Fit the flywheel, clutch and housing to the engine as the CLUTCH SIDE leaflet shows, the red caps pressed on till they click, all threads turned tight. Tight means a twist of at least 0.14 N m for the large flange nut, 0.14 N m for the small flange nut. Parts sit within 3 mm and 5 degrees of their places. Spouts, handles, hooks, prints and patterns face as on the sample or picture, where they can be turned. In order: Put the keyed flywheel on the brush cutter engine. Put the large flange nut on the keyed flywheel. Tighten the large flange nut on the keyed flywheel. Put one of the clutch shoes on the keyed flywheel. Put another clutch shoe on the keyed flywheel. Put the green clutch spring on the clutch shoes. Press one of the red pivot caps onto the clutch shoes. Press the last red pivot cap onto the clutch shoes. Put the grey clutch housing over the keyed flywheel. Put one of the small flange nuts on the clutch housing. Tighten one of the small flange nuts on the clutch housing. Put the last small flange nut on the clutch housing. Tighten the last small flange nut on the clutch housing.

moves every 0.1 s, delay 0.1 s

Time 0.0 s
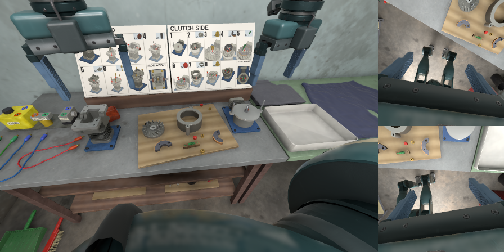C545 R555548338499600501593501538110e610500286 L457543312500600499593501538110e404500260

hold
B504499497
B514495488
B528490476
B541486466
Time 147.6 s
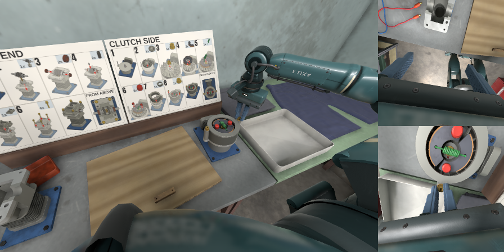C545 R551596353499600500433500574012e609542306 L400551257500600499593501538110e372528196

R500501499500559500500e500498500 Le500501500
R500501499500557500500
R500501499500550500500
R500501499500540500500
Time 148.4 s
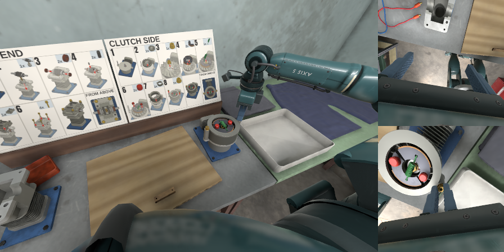C545 R551595353499600500541500591012e610541306 L400551257500600499593501538110e372528196

R500502499500450500500
R500501500500441500500e500498501
R500499501500441500500
R499499500500441500500
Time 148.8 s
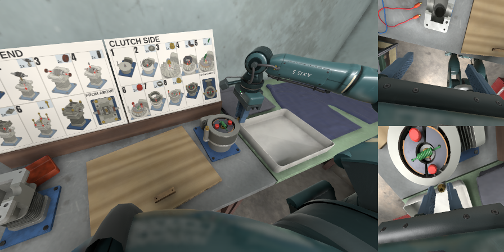C545 R551596353499600500472500596025e610542305 L400551257500600499593501538110e372528196

R500501500500441500500
R500500500500442500500
R500499500500442500500
R500500500500441500500e500498501
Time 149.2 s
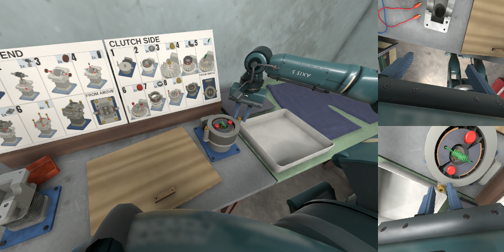C545 R551596353500600500408500539025e609542306 L400551257500600499593501538110e372528196

R500501500500441500500
R500500500500441500500
R500500500500441500500
R500499501500441500500
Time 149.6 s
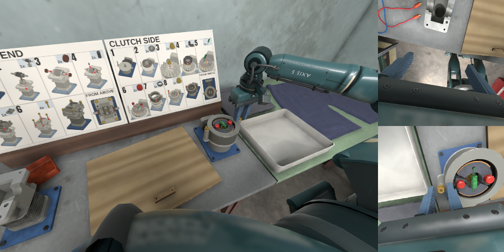C545 R551596353500600500413500451025e609542306 L400551257500600499593501538110e372528196

R500500500500441500500e501498501
R500501500500441500500
R500500500500441500500
R500500500500442500500
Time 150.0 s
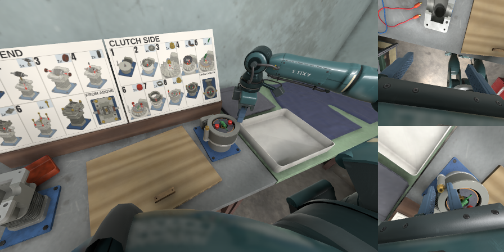C545 R551595353500600500484500401025e609541306 L400551257500600499593501538110e372528196

R500500500500442500500
R500500500500441500500
R500500500500441500500e500497501
R500500500500441500500
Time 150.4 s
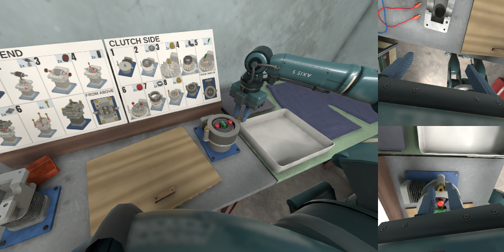C545 R551596353499600501567501425025e610542305 L400551257500600499593501538110e372528196

R500499500500442500500
R501500500500446499500
R500500500500453500475
R500500500500472500500
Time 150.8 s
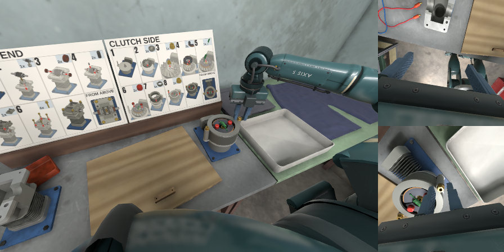C545 R551596353499600501600501500025e610542305 L400551257500600499593501538110e372528196

hold
hold
hold
hold
hold
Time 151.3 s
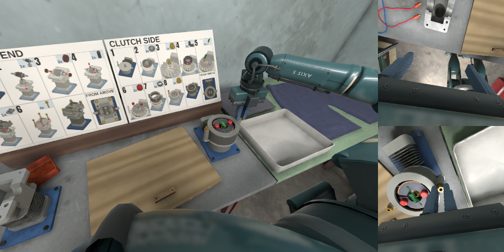C545 R551596353499600501599501516012e610542305 L400551257500600499593501538110e372528196

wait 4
R501501500
hold
hold
R501501500499524500500
R501501500499549500500
R501501500500558500500e500498501
R501501500500559499500
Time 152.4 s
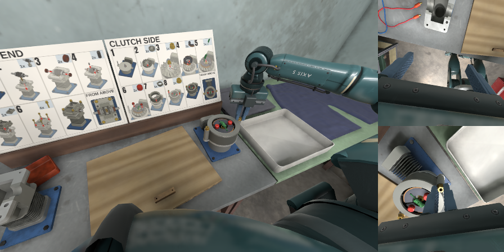C545 R551596353499600500598501480012e610542305 L400551257500600499593501538110e372528196

R501501500500560499500
R501501500500560500500
R502501500500559500500
R502501500500559500500e500498501
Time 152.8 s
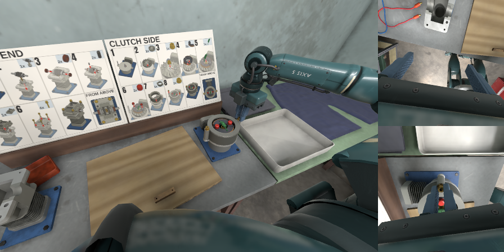C545 R551596353499600500546501411012e610542306 L400551257500600499593501538110e372528196

R502501500500560499500
R502501500500560499500
R502501500500560500500
R502501500500559500500
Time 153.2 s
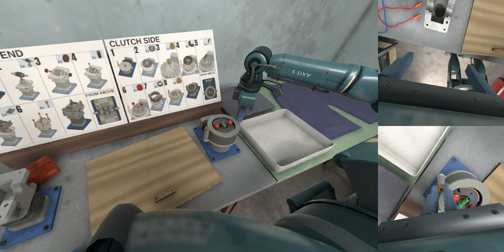C545 R551596353500600500459500409012e609542306 L400551257500600499593501538110e372528196

R501501500499560500500e500498501
R501501499499560500500
R501501499500559499500
R501501499500559499500
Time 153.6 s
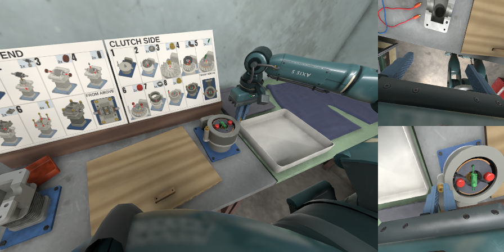C545 R551596353499600500403499475012e609542306 L400551257500600499593501538110e372528196

R501501499500560500500
R501501499499560500500e501498500
R501501499499559500500
R501501499500559500500
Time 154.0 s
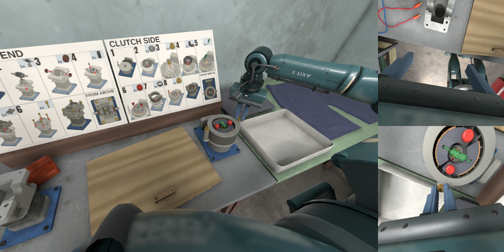C545 R551596353499600500420499561012e610542306 L400551257500600499593501538110e372528195

R501501500500560500500
R501501500499559500500
R501501500499554500500
R501501500500546499500e500498501
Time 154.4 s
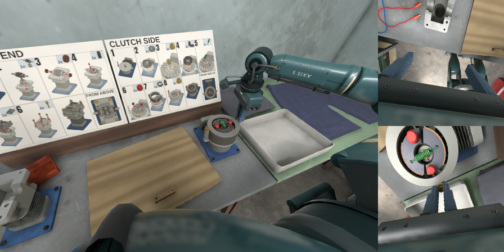C545 R551596353498600500498500600012e610542305 L400551257500600499593501538110e372528196

R500501500500528500500
hold
hold
hold
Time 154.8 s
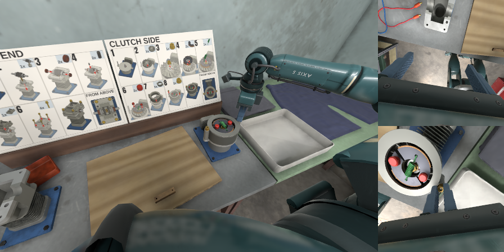C545 R551596353499600500541500591012e610542305 L400551257500600499593501538110e372528196

R501501500500475500513
R501501500500450500500
R500501500500442500500
R499499500500441500500
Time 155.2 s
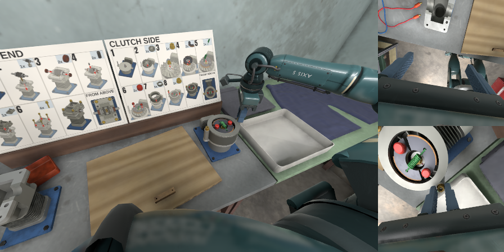C545 R551596353499600500505500600021e610542305 L400551257500600499593501538110e372528196

R500499500500441500500e500498502
R500500500500441500500
R500500500500442500500
R500500500500442500500
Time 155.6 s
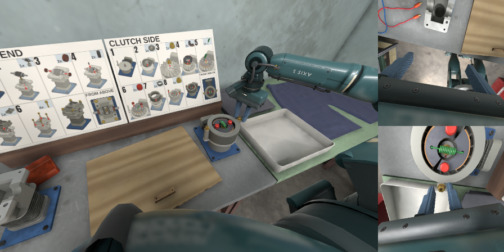C545 R551596353499600499425500566025e610541305 L400551257500600499593501538110e372528196

R500500500500441500500
R499500500500441500500e500498501
R499500500500441500500
R500500500500441500500
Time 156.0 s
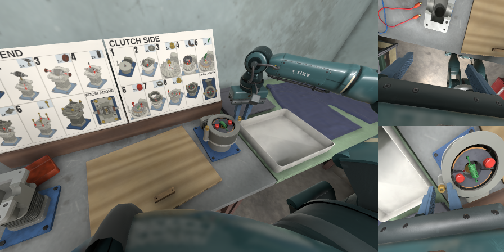C545 R551596353500600499401500483025e609541306 L400551257500600499593501538110e372528196

R501500500500441500500
R500500500500441501500
R500500500500441500500e501498500
R500500500500442500500
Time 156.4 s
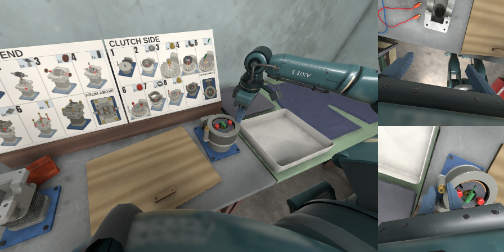C545 R551596353500600500453500412025e609542306 L400551257500600499593501538110e372528196

R500500501500442500500
R500501500500441500500
R500500500500441500500
R500499500500441500500
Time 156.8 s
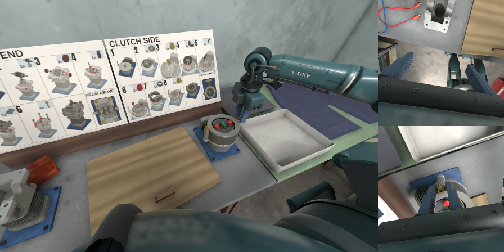C545 R551596353500600500539500408025e609542306 L400551257500600499593501538110e372528196

R500500500500441500500e501497500
R500500500500442500500
R500500500500446500500
R500500500499453500475
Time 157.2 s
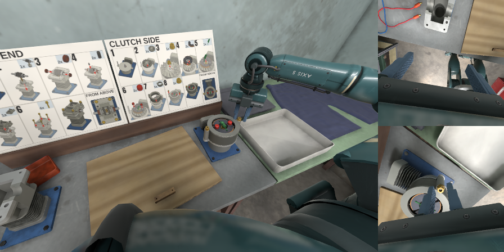C545 R551596353499600501596501472025e610542305 L400551257500600499593501538110e372528196

R500500500500472500500
hold
hold
hold
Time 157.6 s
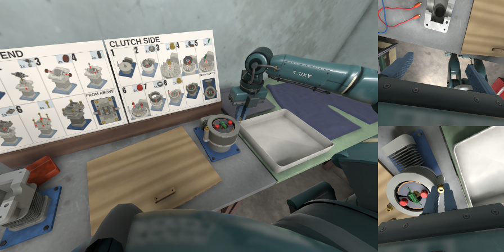C545 R551596353499600501599501517012e610542305 L400551257500600499593501538110e372528195

hold
R501500500500525500500
R501501500499550500500
R501501500499558500500e500498501
R501501500500559499500
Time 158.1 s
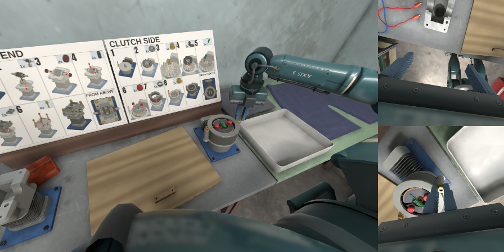C545 R551596353499600501598501480012e610542305 L400551257500600499593501538110e372528196

R501501500500560499500
R501501500500559500500
R501501500500559500500
R501501500500559500500
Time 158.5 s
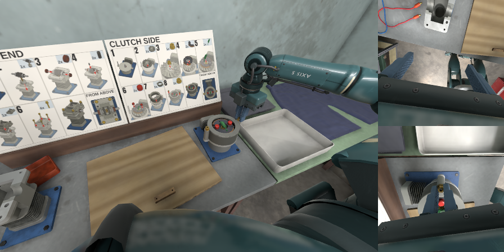C545 R551596353500600501546501411012e610542306 L400551257500600499593501538110e372528196

R501501500500559500500e500498501
R501501500500559500500
R501501500500559500500
R501501500500559500500
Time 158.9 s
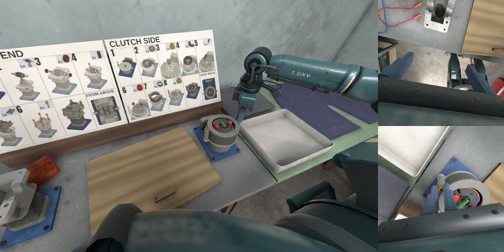C545 R551596353500600500459500409012e609542306 L400551257500600499593501538110e372528196

R501501500500559500500
R501501500500559500500e501498500
R501501500500559500500
R501501500500559500500
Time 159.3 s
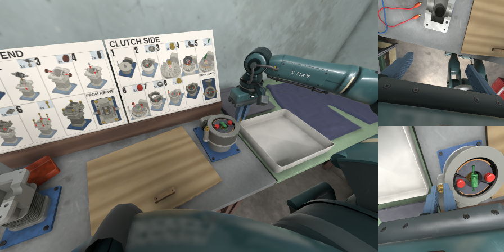C545 R551596353500600500403500475012e609542306 L400551257500600499593501538110e372528196

R501501500500559500500
R501501500500559500500
R501501500500559500500e502498500
R501501500500559500500
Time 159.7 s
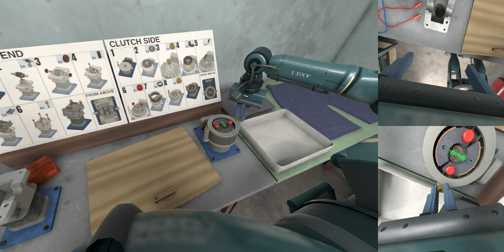C545 R551596353500600500420500561012e609542306 L400551257500600499593501538110e372528196

R501501500500559500500
R501501500500558500500
R501501500500554500500
R501501500500547500500
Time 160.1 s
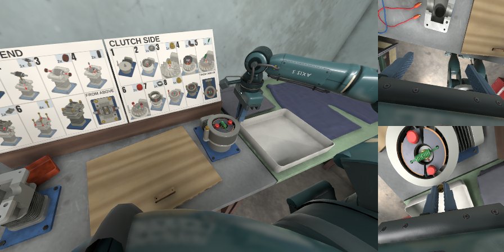C545 R551596353499600500497500600012e609542306 L400551257500600499593501538110e372528196

R501501500500529500500
hold
hold
hold
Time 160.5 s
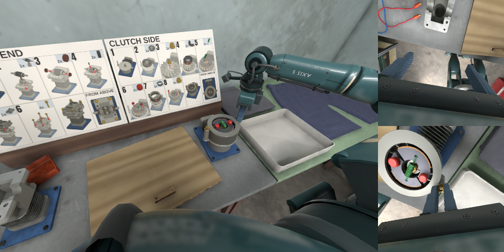C545 R551596353499600500541501591012e610542306 L400551257500600499593501538110e372528196

R501500500500475500512e501497500
R501500500500450500500
R501500500500442500500
R500500500500441500500
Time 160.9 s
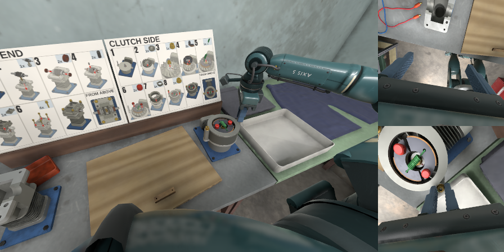C545 R551596353499600500506500600021e610542305 L400551257500600499593501538110e372528196

R499500500501441500500
R500500500501441500500e500498501
R500500500500441500500
R500499500500442500500
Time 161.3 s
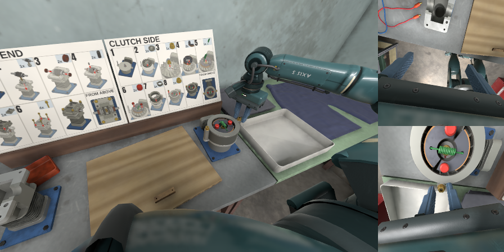C545 R551596353499600500425500566024e610542306 L400551257500600499593501538110e372528196

R500500500500441500500
R500500500500441500500
R500500500500441500500e500498501
R500500500500442500500
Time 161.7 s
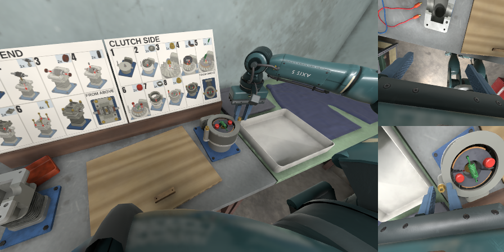C545 R551596353500600500401500483024e609542306 L400551257500600499593501538110e372528196

R500500500500442500500
R500501500500444500500
R500500501500459500500
R500500500500477500476
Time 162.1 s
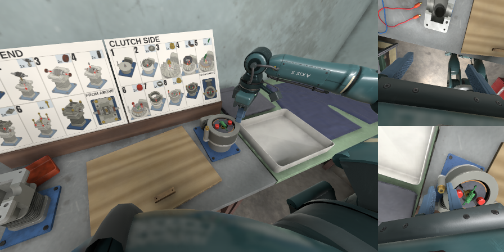C545 R551596353500600500450500413024e609542306 L400551257500600499593501538110e372528196

R500500500500490500500
hold
hold
hold
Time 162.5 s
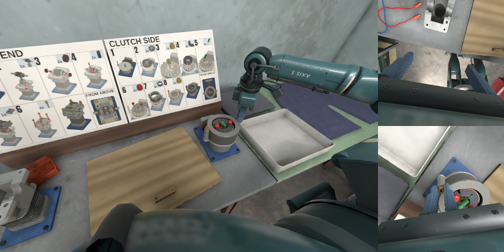C545 R551596353500600500470500405013e609542306 L400551257500600499593501538110e372528196

hold
R500500500500525500500
R500500500500550500500e501497501
R500500500500558500500
R500500501500559500500
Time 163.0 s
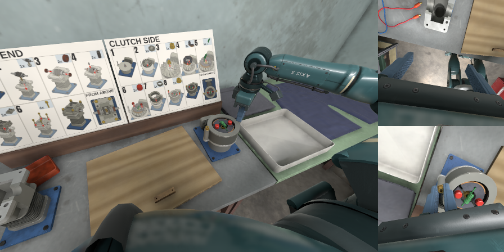C545 R551596353500600500437500422012e609541306 L400551257500600499593501538110e372528196

R500500501500559500500
R500500501500555500500
R500500501500537500500
R501500501500517500500
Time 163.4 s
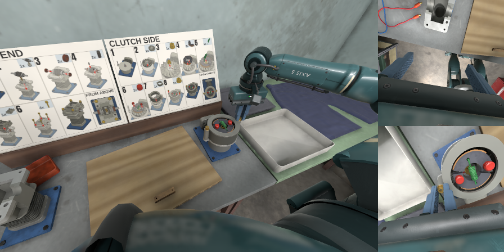C545 R551596353499600499400499499012e609542306 L400551257500600499593501538110e372528196

hold
hold
R501500501501518500500
R501500501501533500500e501497500
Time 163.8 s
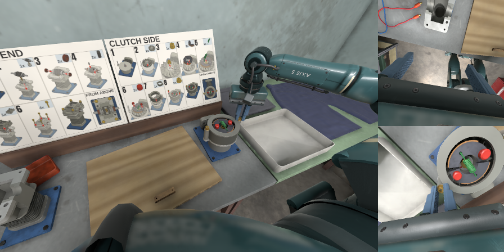C545 R551596353499600499401499513012e609542306 L400551257500600499593501538110e372528196

R501500501500524500500
R501500501500510500500
hold
hold
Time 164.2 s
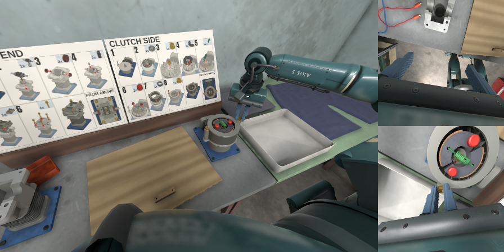C545 R551596353499600499409499542012e609541306 L400551257500600499593501538110e372528196

R501500501500501499512
hold
hold
hold
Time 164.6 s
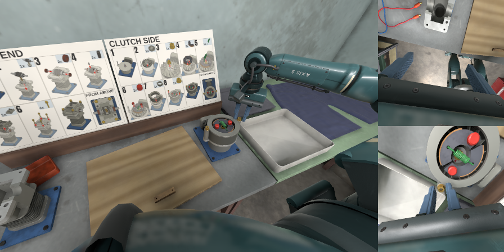C545 R551596353499600499410500543024e609541306 L400551257500600499593501538110e372528196

hold
R500497500
R500491499
R501479496
R503466491500500500536
